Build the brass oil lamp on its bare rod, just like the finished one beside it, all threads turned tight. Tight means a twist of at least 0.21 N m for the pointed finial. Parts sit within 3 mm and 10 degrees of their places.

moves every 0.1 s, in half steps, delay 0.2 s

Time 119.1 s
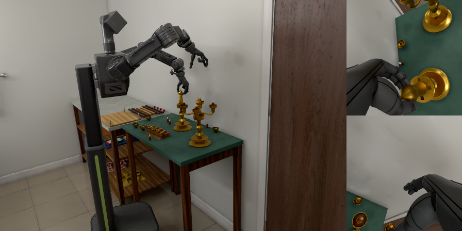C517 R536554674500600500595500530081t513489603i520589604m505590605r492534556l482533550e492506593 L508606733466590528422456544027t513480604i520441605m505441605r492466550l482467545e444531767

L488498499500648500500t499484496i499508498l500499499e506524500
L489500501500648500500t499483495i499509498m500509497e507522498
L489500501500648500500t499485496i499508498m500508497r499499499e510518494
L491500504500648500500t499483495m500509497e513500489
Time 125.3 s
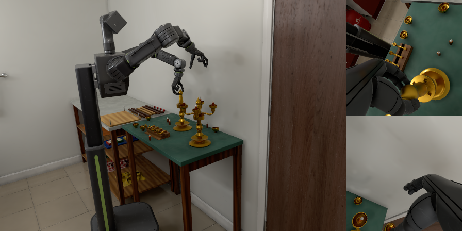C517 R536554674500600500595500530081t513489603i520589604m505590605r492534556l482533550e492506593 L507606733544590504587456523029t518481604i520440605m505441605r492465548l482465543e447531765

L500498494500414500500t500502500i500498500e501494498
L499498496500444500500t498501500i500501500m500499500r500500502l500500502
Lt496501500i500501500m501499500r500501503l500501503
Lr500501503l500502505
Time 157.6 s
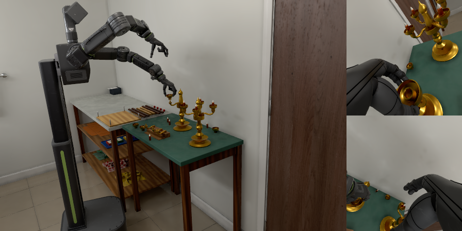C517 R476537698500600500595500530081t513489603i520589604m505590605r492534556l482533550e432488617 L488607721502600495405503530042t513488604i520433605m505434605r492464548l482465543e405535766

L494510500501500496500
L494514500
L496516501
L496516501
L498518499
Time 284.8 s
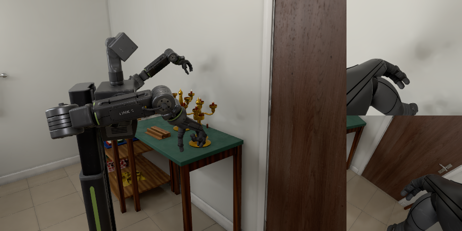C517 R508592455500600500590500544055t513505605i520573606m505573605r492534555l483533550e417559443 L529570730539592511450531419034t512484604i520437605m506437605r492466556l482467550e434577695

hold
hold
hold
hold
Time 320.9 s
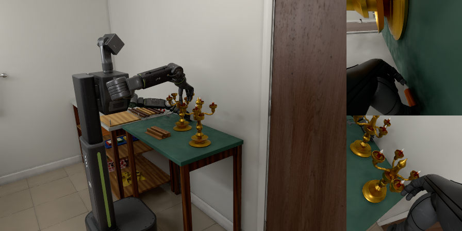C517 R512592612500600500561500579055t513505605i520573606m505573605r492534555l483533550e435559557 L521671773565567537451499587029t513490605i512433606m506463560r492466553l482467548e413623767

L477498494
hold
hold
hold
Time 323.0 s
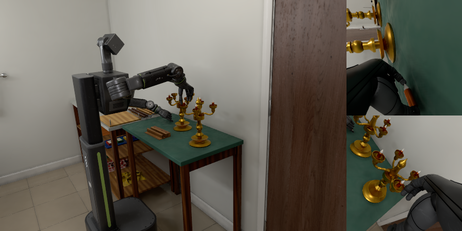C517 R512592613500600500561500579055t513505605i520573606m505573605r492534555l483533550e435559557 L484671778565567537451500587029t513490605i512433606m506463560r492466553l482467548e375622782

L472504505
hold
hold
hold
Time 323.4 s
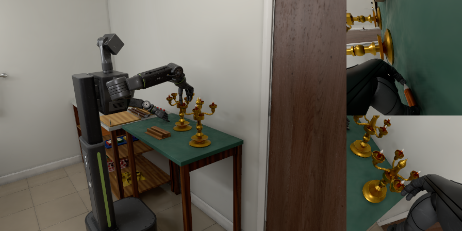C517 R512592613500600500561500579055t513505605i520573606m505573605r492534555l483533550e435559557 L478672779565567536451500587029t513490605i512433606m506463560r492466553l482467548e369620783

hold
Lt499498500i500502500
Lt501500500i500501500
Lt500501500i500499500
Lt500502500i500498500
Lt500502500i500497500
Lt500503500i500497500
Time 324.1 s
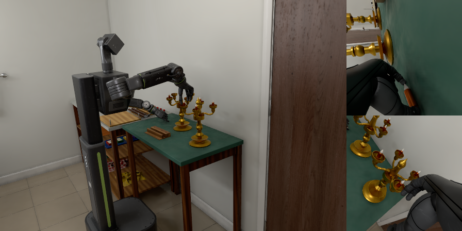C517 R512592613500600500561500579055t513505605i520573606m505573605r492534555l483533550e435559557 L477672779565567536451500587030t513491605i512433606m506463560r492466553l482467548e368620783

Lt500506500i500493500m500500501r500500501l500500501
Lt500504500m500500502
Lt500503500r500500502
Ll501500501
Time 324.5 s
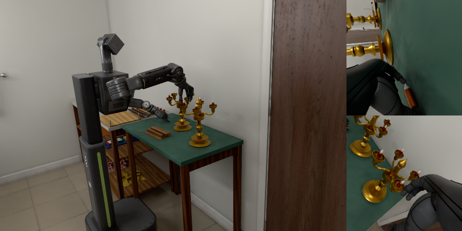C517 R512592613500600500561500579055t513505605i520573606m505573605r492534555l483533550e435559557 L477672779565567536451500587036t513494605i512429606m506463560r492466554l482467548e368620783

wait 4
L498494501
L498482499
L496466499
L493452496
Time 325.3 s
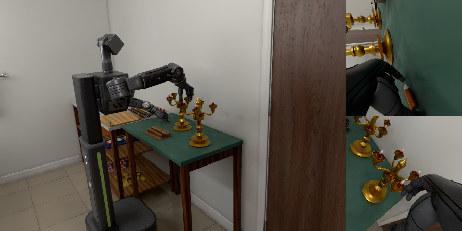C517 R512592613500600500561500579055t513505605i520573606m505573605r492534555l483533550e435559557 L477672779565567536451500587041t513497605i512425606m506463562r492466555l482467550e368620783

L489446493
L488444492
L489454493
L491470495
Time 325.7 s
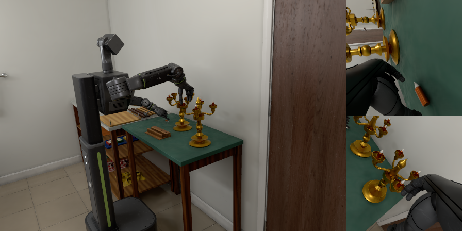C517 R512592613500600500561500579055t513505605i520573606m505573605r492534555l483533550e435559557 L476665778565567536451500587041t513497605i512425606m506463562r492466555l482467550e366618785

hold
hold
hold
hold
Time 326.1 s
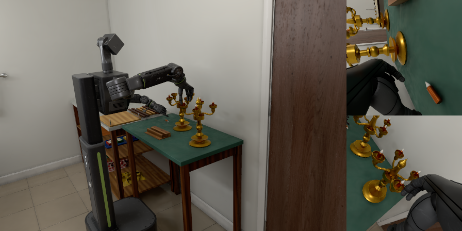C517 R512592613500600500561500579055t513505605i520573606m505573605r492534555l483533550e435559557 L475659777565567536451500587041t513497605i512425606m506463562r492466555l482467550e364615786

Li501499500m500500501
Lt500503500i502496500m499499510
Lt500508500i504491500m498490528
Lt500511499i505489499m499465540
Lt500510498i506491498m500454532
hold
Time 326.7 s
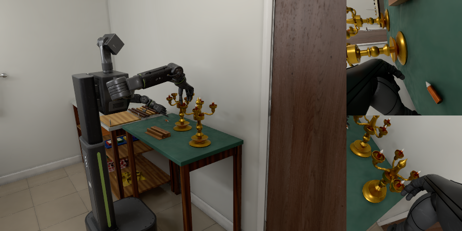C517 R512592613500600500561500579055t513505605i520573606m505573605r492534555l483533550e435559557 L475659778565567536451500587052t513503605i515417606m504460582r492466555l482467550e364615786

Lm502476501
Lt500501500m501489499
Li500497499
hold
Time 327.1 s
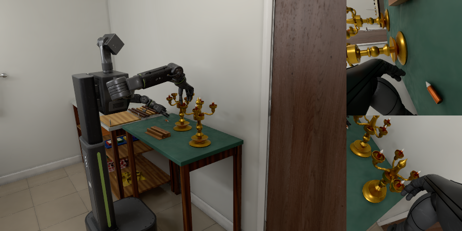C517 R512592613500600500561500579055t513505605i520573606m505573605r492534555l483533550e435559557 L475659778565567536451500587081t513510603i520414605m505414605r492466555l482467550e364615786

hold
L500498500499492504500t500497501i500503500m500504500
L502498499496482505500t500492501i500510501m500509500
L503498497494470509500t500489501i500512500m500512500
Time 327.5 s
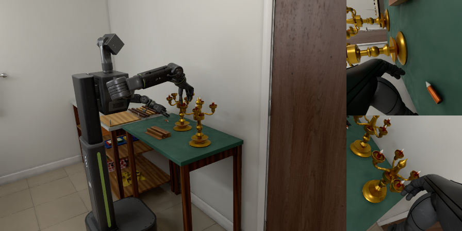C517 R512592613500600500561500579055t513505605i520573606m505573605r492534555l483533550e435559557 L475659778565567536451500587081t513510603i520412605m505411605r492466555l482467550e364615786

L505498495491462510500t500488500i500508499m500512500
L505498497491458512500t500489500i500508499m500512500
L505496497491456512500t500488500i500511500m500512500
L504496499489456509500t500497500i500501500m500502500
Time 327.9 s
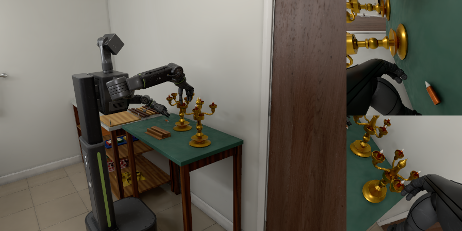C517 R512592613500600500561500579055t513505605i520573606m505573605r492534555l483533550e435559557 L476659777554572543438500578060t513498604i520425605m505425605r492466555l482467550e365618784

L505498497489456509500t500496500i500501500m500501500r500500499l500500499
L506498500487454509500t500499500i500502500m500502500r499500500l500500501
L506498500487454509500t500496500i500505500m500505500
L506496500488454507500t500496500i500505500m500505500l500500501
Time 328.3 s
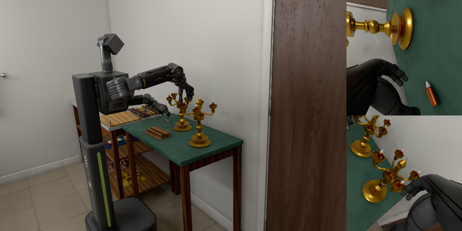C517 R512592613500600500561500579055t513505605i520573606m505573605r492534555l483533550e435559557 L477659777538578550420500560048t513491605i520430605m505431605r492466555l482467549e368626779

L505496497486456506500t500496500i500504500
L505498497486456505500i500501500r501500500
L504498499486456505500t500497500i500502500m500502500r501500498l500500499
L506498500486456505500t500499500i500501500m500501500r501500500l501500500
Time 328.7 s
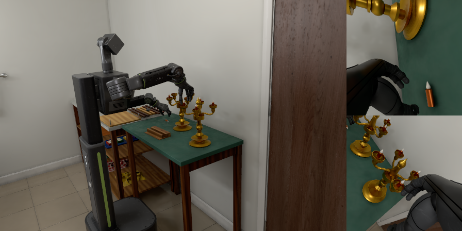C517 R512592613500600500561500579055t513505605i520573606m505573605r492534555l483533550e435559557 L477659777521583551407500538038t513486605i520436605m505436605r491466556l482467550e374632773

L504498499484456504500t500497500i500502500m500502500r500500499l500500499
L506498500485456502500t500499500i501500500m500499500r500500501l500500501
L504498501485456500500i501500500m500499500
L504498501485458500500t500501500i500499500
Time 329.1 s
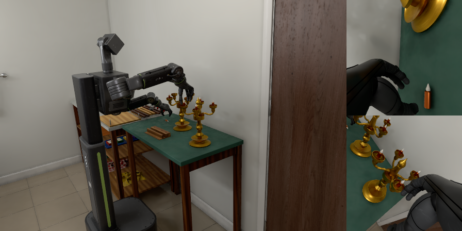C517 R512592613500600500561500579055t513505605i520573606m505573605r492534555l483533550e435559557 L478660777506588547401500513034t513484605i520437605m505438605r492466555l482467550e380636768

L504500501484458498500
L506500502484456498500l500500499e532506480
L509498498485458496500e527468536
L507498496485458496500e526414602
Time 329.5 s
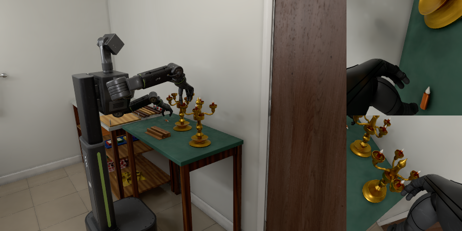C517 R512592612500600500561500579055t513505605i520573606m505573605r492534555l483533550e435559557 L479660777496592539401500489035t513484605i520437605m505437605r492466556l482467551e385639762

L501500502486458496500e527378630
L495504511488462497500e526382609
L492504512488468497500e524408573
L494502509492480498500e514444539
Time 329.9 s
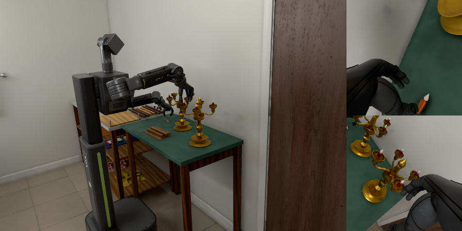C517 R512592613500600500561500579055t513505605i520573606m505573605r492534555l483533550e435559557 L481660776490595530406501466036t513485605i520436605m505437605r492466556l482467550e390629773

Le507472519
hold
hold
hold
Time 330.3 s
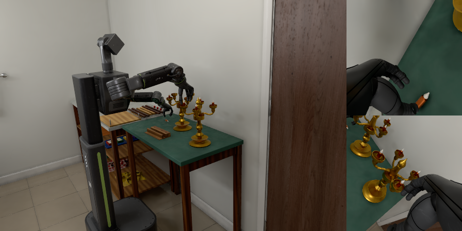C517 R512592612500600500561500579055t513505605i520573606m505573605r492534555l483533550e435559557 L480660777488596525411500455036t513485605i520436605m505437605r492466556l482467550e393617782

L495518505t500497500i500503500m500503500
L492536508t500495500i500505500m500505500
L489550511t500495500i500505500m500505500
L490550514t500495500i500505500m500505500
L491544512t500496500i500505500m500505500
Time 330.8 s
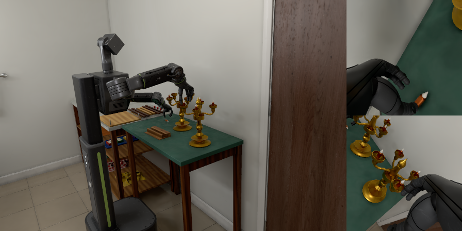C517 R512592612500600500561500579055t513505605i520573606m505573605r492534555l483533550e435559557 L480663777487596525411500455031t513482605i520439605m505439605r492466556l482467550e393618782

L494532509t500496500i500506500m500505500
L495520505t500496500i500506500m500505500
Lt500496500i500506500m500505500
Lt500495500i500506500m500505500
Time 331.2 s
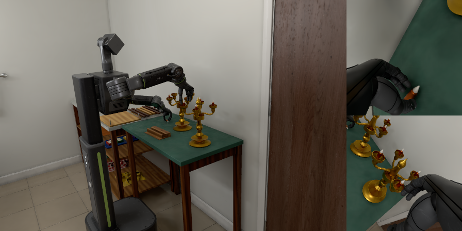C517 R512592613500600500561500579055t513505605i520573606m505573605r492534555l483533550e435559557 L478670779487596525411500455019t513477605i520445606m505445605r492466556l482467550e391620781

Lt500495500i500506500m500505500
Lt500499500i500507499m500505500
Lt500496499i499504499m500501499
Lt500491497i499505498m500503498r500500498l500500499
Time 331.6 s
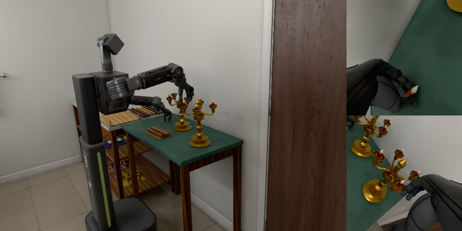C517 R512592612500600500561500579055t513505605i520573606m505573605r492534555l483533550e435559557 L478671779488596525411500455011t513474605i520450606m505450606r492466556l482467550e391620781

Lt501488496l501500498
Li499505498r500500497
Lt501489497i499507498m500505498l501499498
L498502501r500500498l500500498
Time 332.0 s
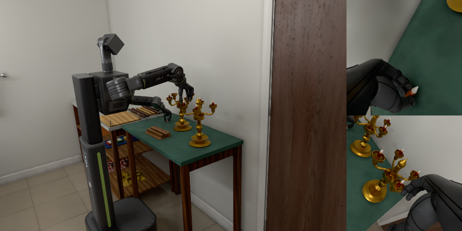C517 R512592612500600500561500579055t513505605i520573606m505573605r492534555l483533550e435559557 L478671779488596525411500455009t512473605i520451606m505451605r492466554l482467549e391620781

L498498499
L496486499r500500498l500500498
L496464499
L498444499496500499500t502491497i498505498m499504498r500500498l500499498
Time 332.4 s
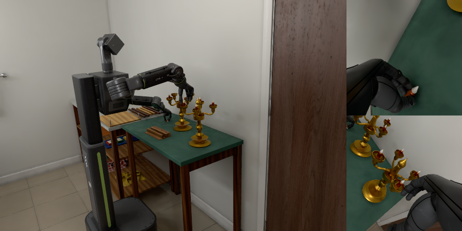C517 R512592612500600500561500579055t513505605i520573606m505573605r492534555l483533550e435559557 L478671780488596525411500455008t513472605i521451606m506452605r492466552l482467546e391620781

L501436496491498495500t502492498m499503499r499499498
L505438491481498493500i499505498
L508444486472498488500e494480515
L512450480464498486500r500499500e490482514
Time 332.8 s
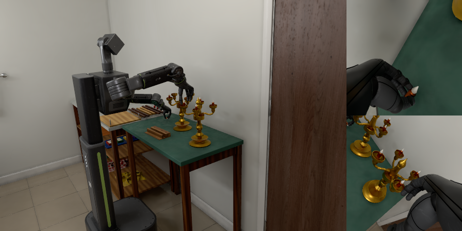C517 R512592613500600500561500579055t513505605i520573606m505573605r492534555l483533550e435559557 L478664779488597523411500455009t513473605i520452606m505452605r492466549l482466544e390618783

L512452478459498483500
L513452476457496482500
L513454476456496480500
L513454476456498480500
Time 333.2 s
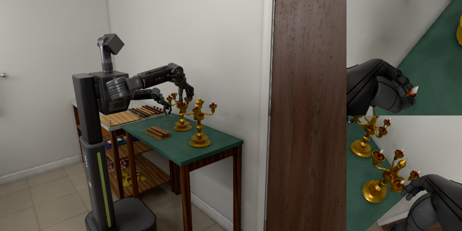C517 R512592613500600500561500579055t513505605i520573606m505573605r492534555l483533550e435559557 L481655776495600505411498454009t513473605i521452606m505452605r491465549l482466544e389615785

L513456476458498480500
L512454478458498480500
L512456478458498480500
L513456476458498480500
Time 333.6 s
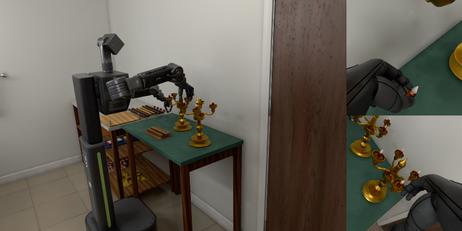C517 R512592613500600500561500579055t513505605i520573606m505573605r492534555l483533550e435559557 L484648771507598480412497453009t513473605i521452606m505452605r492465549l482466544e386615786

L513458476458498480500
L512460478462498481500
L509468482467500483500
L506476487476500487500
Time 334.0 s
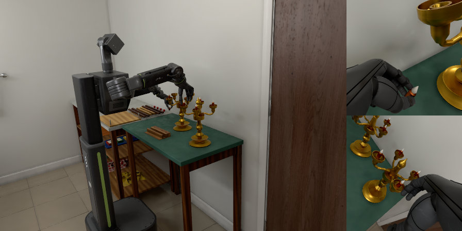C517 R512592613500600500561500579055t513505605i520573606m505573605r492534555l483533550e435559557 L486640766518589458412495453009t513473605i521452606m505452605r492465549l482466544e384616786

hold
hold
hold
L498498499
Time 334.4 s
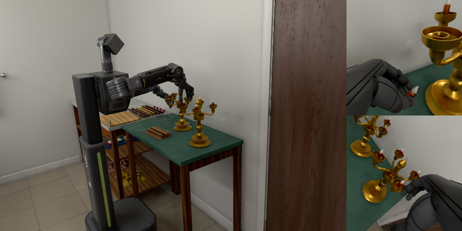C517 R512592613500600500561500579055t513505605i520573606m505573605r492534555l483533550e435559557 L488636763524580445412495453009t513473605i521452606m505452605r492465549l482466544e383617785

hold
B500500501
B500500510
B500501527
B500502545
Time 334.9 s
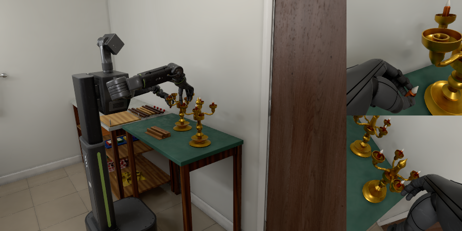C517 R512592613500600500561500579055t513505605i520573606m505573605r492534555l483533550e435559557 L488635763525580445412495453009t513473605i521452606m505452605r492465549l482466544e383617785

B501503557
B501503561
B501502557
B500501547
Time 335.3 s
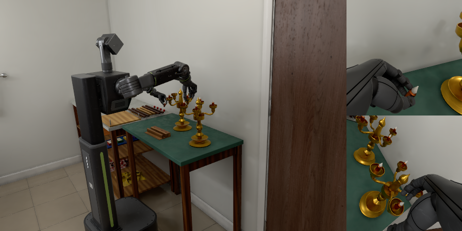C517 R518592632500600500549500587055t513505605i520573606m505573605r492534555l483533550e448559565 L473635778532580449419495441009t513473605i521452606m505452605r492465549l482466544e369617784

B500501530
hold
hold
hold
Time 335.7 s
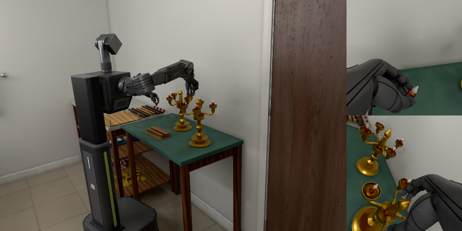C517 R521592648500600500538500592055t513505605i520573606m505573605r492534555l483533550e461559575 L459635788538580453427495432009t513473605i521452606m505452605r492465549l482466544e353617782

hold
Lt502491498
hold
hold
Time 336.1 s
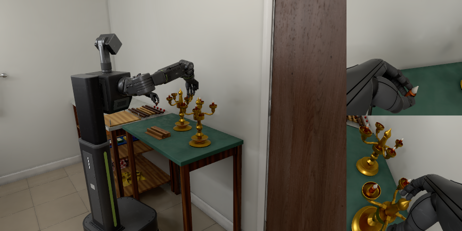C517 R521592648500600500539500592055t513505605i520573606m505573605r492534555l483533550e461559575 L460636787538580453427495432009t513473605i521452606m505452605r492465549l482466544e353617782

L501518496493500494500
L506542491487500488500
L510568486477500479500
L514586485472498474500
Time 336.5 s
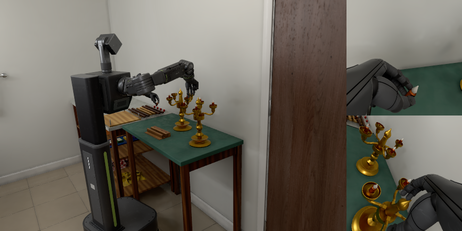C517 R521592648500600500539500592055t513505605i520573606m505573605r492534555l483533550e461559575 L460637787539578451426495432009t513473605i521452606m505452605r492465549l482466544e353617781

L515594481469500471500
L515596481469500471500t502490497
L514584485474498474500t502489496i498506498
L511570489481498480500t502488496m500504498r500499499l500499499
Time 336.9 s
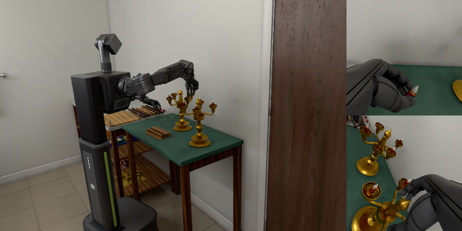C517 R521592648500600500539500592055t513505605i520573606m505573605r492534555l483533550e461559575 L463650784549563440425495434009t513473605i521452606m505452605r492465549l482466544e352625776

L506556493489498489500i498507498r500499498
L501548496t502489497
L499542498
L498536499t501492498i499506498m500502499
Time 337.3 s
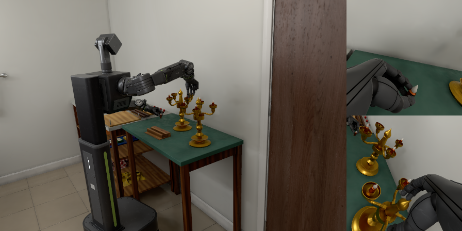C517 R521592648500600500539500592055t513505605i520573606m505573605r492534555l483533550e461559575 L466662782555551434425495434008t514472605i520451606m505452605r492464548l482465543e354632769

L498524499r500500501l500500501
Lr500501501
hold
hold
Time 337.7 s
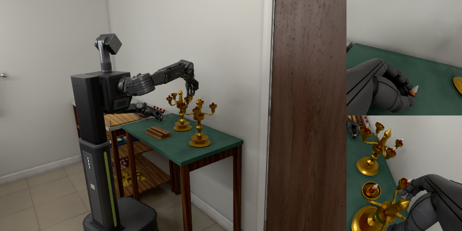C517 R521592648500600500539500592055t513505605i520573606m505573605r492534555l483533550e461559575 L466667782555550434425495434009t513473605i520451606m506452605r492464548l482465543e356634766

hold
Lt501495499i500503499m500501500
Lt500499500i500501500m500501500
Lt500501500i500499500m500499500
Lt500502500i499498500m500498500
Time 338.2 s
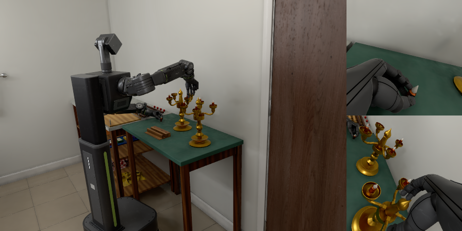C517 R521592648500600500539500592055t513505605i520573606m505573605r492534555l483533550e461559575 L466668782555550434425495434009t513473605i520451606m506452605r492465548l482465544e356634766

Lt500502500i499497500m500497500
Lt500503500i500497500m500497500
Lt500507500i500491500m500492500r500500502l500500501
Lt500505499i500493499l501502503
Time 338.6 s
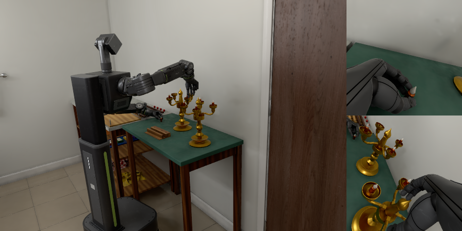C517 R521592648500600500539500592055t513505605i520573606m505573605r492534555l483533550e461559575 L466668782555550434425495434014t513475605i520449606m506449605r492465548l482465544e356634766

Lt500503499m500494500r500501505l500501503
hold
Lr500501504l500500501
Lr500500502l500500501
